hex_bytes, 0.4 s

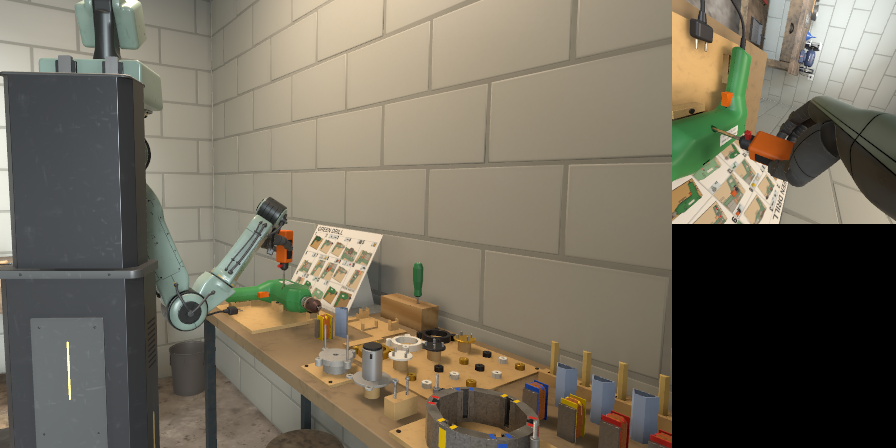R -177 209 1519, 48 47 74, -84 1 54, 36, tips 22 27 149, 31 82 150, 9 82 150, -14 52 67. Base. Camera 431, 0 9 100, 100 -1 0

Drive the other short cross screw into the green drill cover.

72E801787800800800D178008008007F37ED7F8800800800800800800800800800
